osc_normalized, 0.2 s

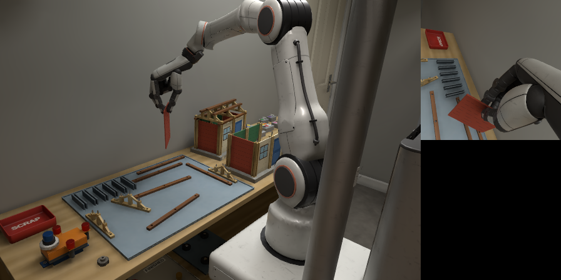R 667 -96 301, 2 0 -100, 76 65 2, 0, tips 21 57 176, 34 75 178, 8 76 177, -15 60 80, -31 59 73. Base. Camera -208 623 616, 63 -69 -36, -73 -68 4

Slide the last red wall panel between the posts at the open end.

[-0.098, -0.271, 0.091, 0.011, -0.007, -0.408, 1.00, 0.000, 0.000, 0.000, 0.000, 0.000, 0.000, 0.000, 0.000, 0.000, 0.000, 0.000, 0.000, 0.000, 0.000, 0.000, 0.000, 0.000, 0.000]
